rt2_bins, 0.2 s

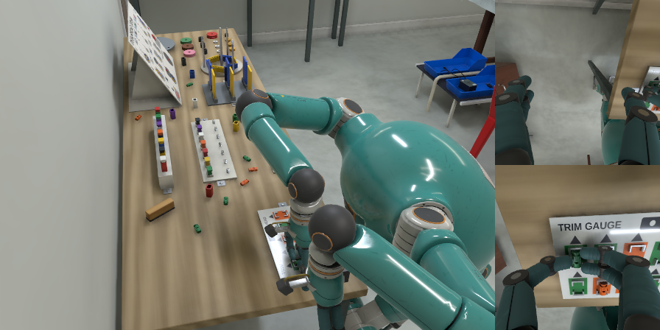R 355 149 815, 0 0 -100, 2 -100 0, 10, tips 0 -15 130, 12 11 131, -12 12 131. L 388 361 915, -1 0 -100, 0 -100 0, 126, tips 0 75 145, 12 -74 147, -12 -74 147. Base. Camera 608 800 1640, -16 -77 -61, -98 20 0

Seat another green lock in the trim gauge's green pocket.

0 128 128 128 128 128 128 225 128 129 128 128 129 128 128 128 128 128 128 128 128 128 128 0 128 128 128 128 128 128 128 128 128 128 128 128
